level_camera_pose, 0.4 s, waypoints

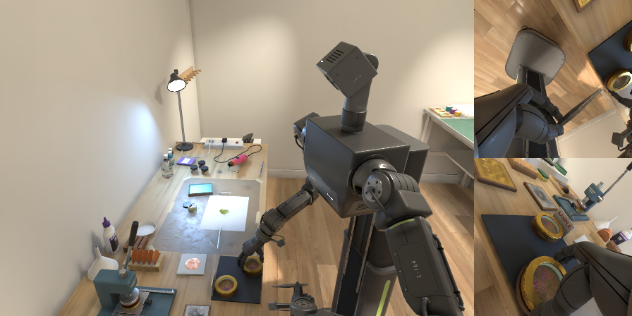R 35 903 853, 0 100 -1, -94 0 -33, 73, tips 13 -3 104, 20 83 105, 5 83 105, -8 35 47, -18 35 43. L 168 782 640, 11 0 99, -17 -99 2, 2, tips 12 -32 105, 20 -47 105, 5 -46 105, -8 -34 52, -18 -33 47. Base. Camera 1693, -1 46 89, 100 3 0
R509726463500600499406500467073t500500500i500500500m500500500r500500500l500500500 L542696410511500599483401502002t500500500i500500500m500500500r500500500l500500500 B500500500

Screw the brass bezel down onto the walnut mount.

R509726463500600500401500485059t505547493i498476501m500479498r500499501 L542696410511500599483401502000t500496499i500502499m500502499
